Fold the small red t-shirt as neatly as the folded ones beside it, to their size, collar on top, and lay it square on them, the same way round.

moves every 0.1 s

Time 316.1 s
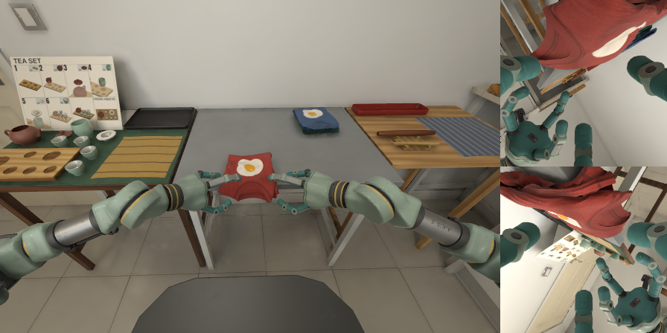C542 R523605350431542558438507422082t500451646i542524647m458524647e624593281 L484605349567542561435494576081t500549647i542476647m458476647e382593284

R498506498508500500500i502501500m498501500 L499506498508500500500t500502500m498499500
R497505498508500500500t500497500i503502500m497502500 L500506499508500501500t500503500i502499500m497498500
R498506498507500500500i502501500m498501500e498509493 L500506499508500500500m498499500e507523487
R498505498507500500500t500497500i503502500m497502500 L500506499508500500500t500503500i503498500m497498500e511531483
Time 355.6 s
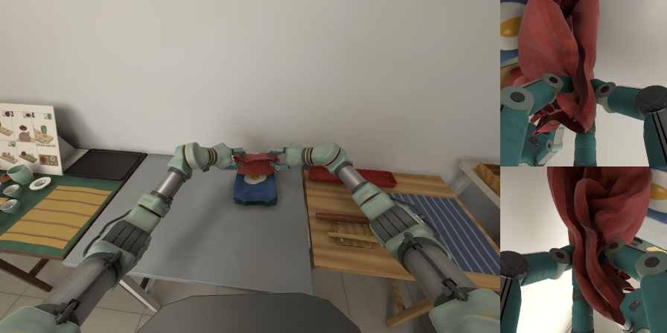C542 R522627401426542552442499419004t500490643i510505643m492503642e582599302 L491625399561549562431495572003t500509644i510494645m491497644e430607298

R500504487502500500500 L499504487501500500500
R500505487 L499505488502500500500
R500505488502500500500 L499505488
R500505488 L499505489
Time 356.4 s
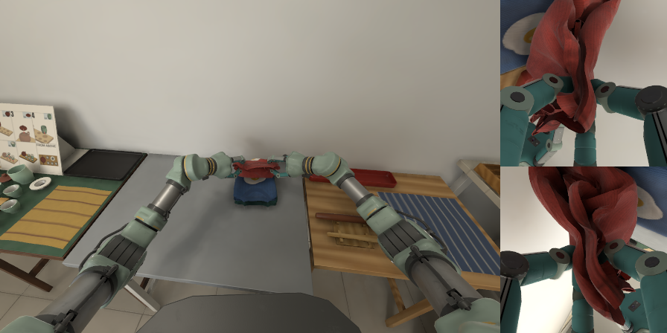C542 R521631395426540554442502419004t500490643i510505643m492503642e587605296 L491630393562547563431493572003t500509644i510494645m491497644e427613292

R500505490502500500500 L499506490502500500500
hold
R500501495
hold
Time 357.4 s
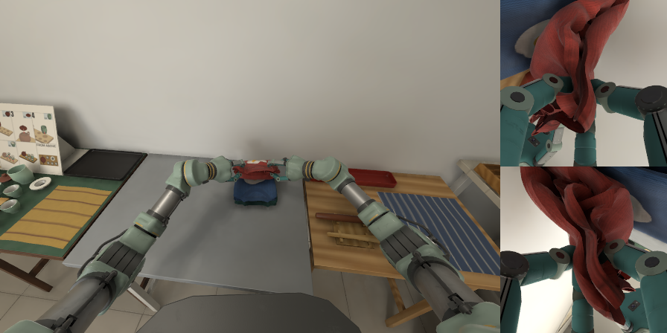C542 R521633393426540554442503419004t500490643i510505643m492503642e588608294 L491632391562546564431492572003t500509644i510494645m491497644e426616290

R500505488 L500506488
R500505489501499500500 L500506488
R500506489 L500505489501500500500
R500505489 L499506490
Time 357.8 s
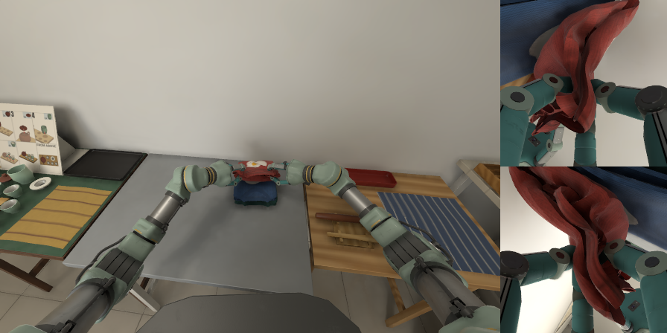C542 R521635390426539554442503418004t500490643i510505643m492503642e589610291 L491634388562546564431491572003t500509644i510494645m491497644e425619287

R500505490501500501500 L499506490501500500500
R500505490 L499505491
R500505490501500500500 L499505490501500500500
R500504491502500500500 L499505491501500500500
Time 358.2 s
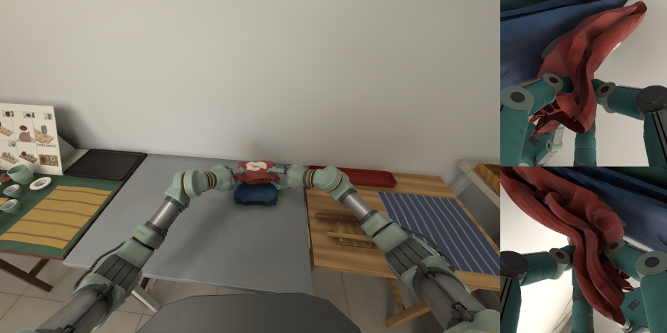C542 R521637387425538554442503418004t500490643i510505643m492503642e590612289 L491636385562545565431490572003t500509644i510494645m491497644e425621284

R500504491 L499504491502500500500
R500504492502500500500 L499504492
R500504492502500500500 L499504492502500500500
R500503493 L499504493502500500500
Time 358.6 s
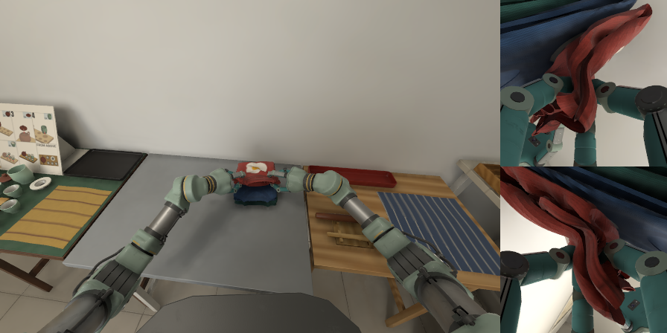C542 R521639385425537555442505418004t500490643i510505643m492503642e591614287 L491638383562544565432489572003t500509644i510494645m491497644e424623282

R500503493502500500500 L499503493
hold
R500500496 L499500496
hold
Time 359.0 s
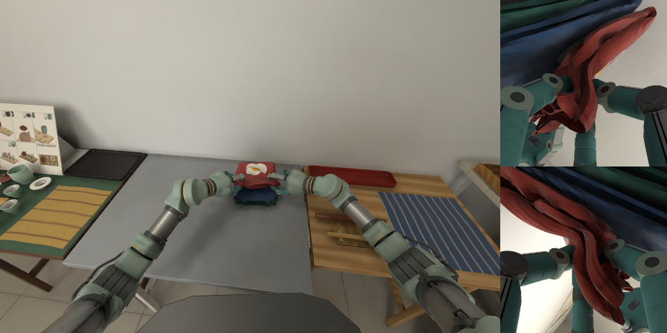C542 R521640384425537556442506419004t500490643i510505643m492503642e591615285 L491639382562543566432488572003t500509644i510494645m491497644e424624280

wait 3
R499498498 L498498498t500480486m528514477
R498498497 L497498497t500482488i472516478m525512480
Lt500485491i476514483m522510485
R498498497t500518489i475487481m523488482 Lt500487492i477513484m520509486
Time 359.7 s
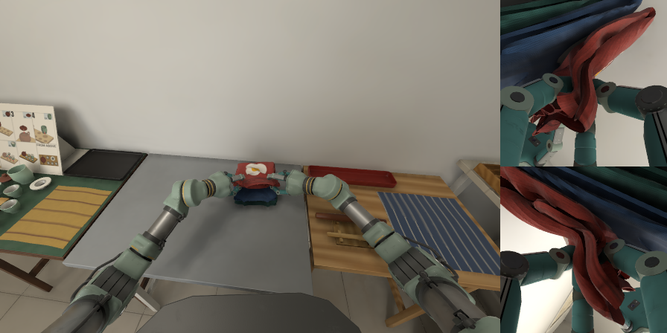C542 R521640383425537556442507419004t500490643i510505643m492503642e591615285 L491639381562543566432488572004t500509644i510494645m491497644e424624280

Rt500514492i479489486m519490487 L498498498t500491495i483510489m515506491
R499497499t500513493i481490488m517492489 L498497499t500501500i495503497m503499499
R500496499t500508496i486493492m512495493 L499496499t500508502i504498501m494494502
R500494500t500498500i498500499m500502500 L499495500t500509502i506497501m493493502
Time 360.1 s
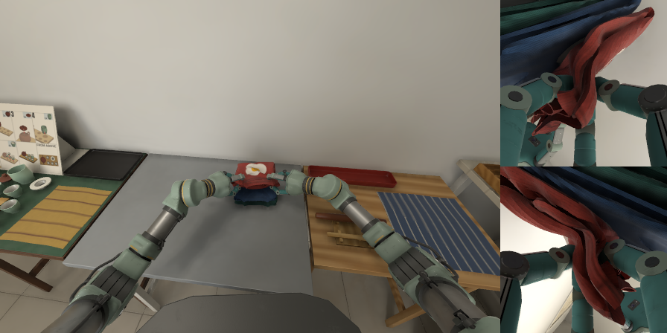C542 R521640384425537556442507419005t500489644i511505644m492503643e592615285 L490639381562543566432488572011t500514645i513493646m488494646e423624280

R500493500t500491502i506505502m491507503 L500493500t500511502i508495501m490492502
R499492500t500490503i508506503m490508504 L500493500t500506501m493495501
R499492500t500487502i511507502m487509503 L500492501t500505500i505497500m494497500
R499493500t500494501i507504501m493504501 L500493501t500503500
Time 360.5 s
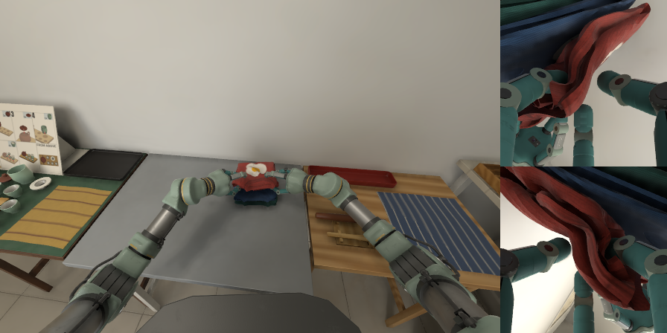C542 R521638384425537556442507419030t500477647i519511646m481511647e592614286 L490637382562543566431488572029t500523646i520489647m480488647e423624280

R499493500t500495500i505503500m494503500 L500493501t500504500i503498500m497498500
R499494500t500497500i503502500 L500494500t500504500i503498500m497498500
R499494500t500495500i504502500m496502500 L500494500t500505500i504497500m496497500
R499495500m497502500 L500495499i503498500m497498500
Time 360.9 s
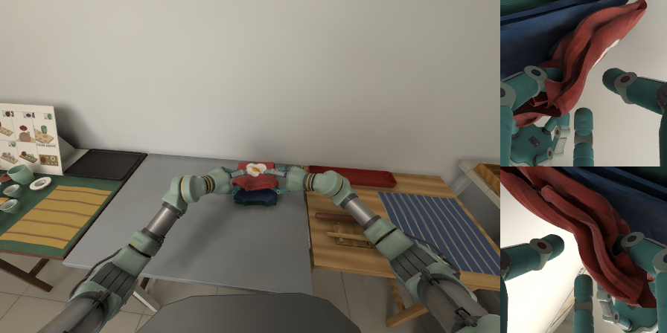C542 R521637384425537556442507419040t500472647i524514647m476514647e592614286 L490636382562543566432488572039t500528647i524486647m476486646e423623281

R499496499t500497500i503502500m497502500 L500496499t500503500i503498500m497498500
L500497498t500502500m498499500
R499497497499500500500 L500497497
R499498496 L500498496
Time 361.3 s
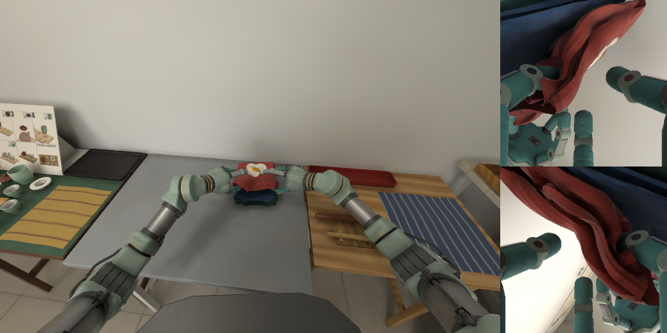C542 R521636384425537556442506419044t500470647i526515647m474515647e592613286 L490635382562543566432488572044t500530647i526485647m474485647e423623281

R499498494 L500498494499500500500
R499498493499500500500 L499499493
R499498491 L499498492
R500498490499500500500 L499499490499500500500
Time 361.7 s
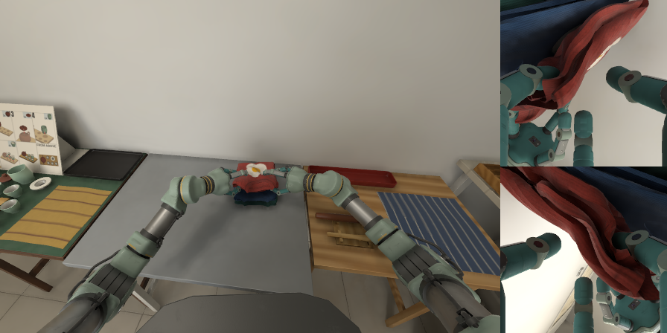C542 R521636383425537555442505418045t500470647i526515647m474515647e593613286 L490635380562544565432489572044t500530647i526485647m474485647e422623280

R500499489499500500500 L500498489499500500500
R500498489499500500500 L500498488
R499498488499500500500 L499498488499500499500
R499498487499500500500 L499498488
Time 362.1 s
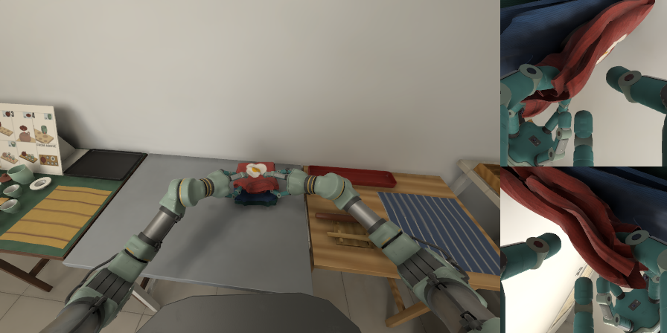C542 R521636380425538555442504418045t500470647i526515647m474515647e595614284 L490635377562544565431490572044t500530647i526485647m474485647e421624279

R499499487 L498499487498500500500
R500498486499500500500 L499499487
R501498487499500500500 L499499487
R501498487499500500500 L499498487499500500500
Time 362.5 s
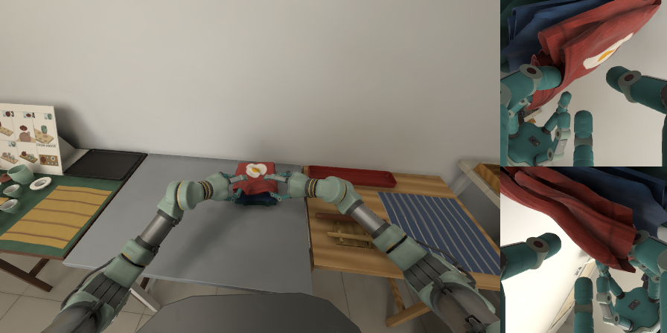C542 R521636376425539554442503418045t500470647i526515647m474515647e598614282 L490635374561546564431491572044t500530647i526485647m474485647e420626277

R501498487499500500500 L498498487
R501498487499500500500 L498498487499500500500
R502498487498500500500 L497499488498500500500
R503498488497500500500 L496498488498500500500
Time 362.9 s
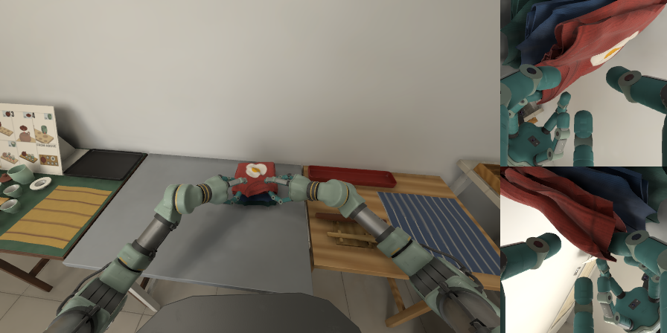C542 R521636372425539554442502418045t500470647i526515647m474515647e600615279 L489635370561547564431492572044t500530647i526485647m474485647e418627274

R503497488497500500500 L495497489497500500500
R504496488497500500500 L494496488497500500500
R505495487497500500500 L494495488497500500500
R507494487497500500500 L493495487497500500500
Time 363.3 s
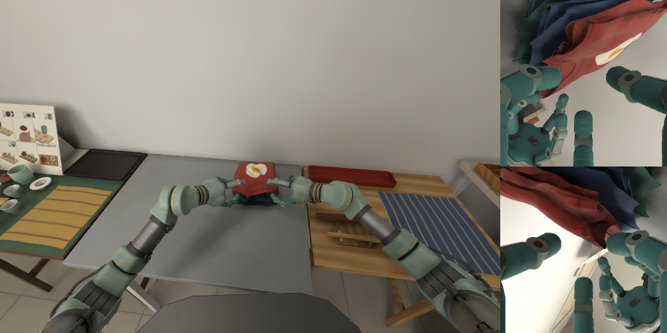C542 R523636369426541553442499419045t500470647i526515647m474515647e603614277 L488634367561548562431494572044t500530647i526485647m474485647e416626273

R507494487497500500500 L492494487497500500500
R508493487497500500500 L491493487496500500500
R508493486496500500500 L490493487
R508493487 L490493488497500500500
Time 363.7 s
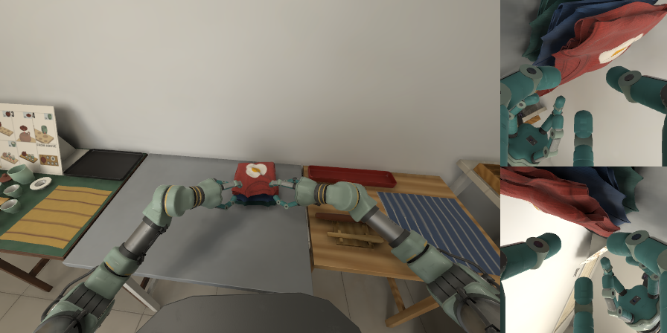C542 R525634365426543551442496419045t500470647i526515647m474515647e606613275 L485633363561551561431496572044t500530647i526485647m474485647e413626272

R506494490 L492495491
R503496494499499500500 L496496494498501500500
hold
hold
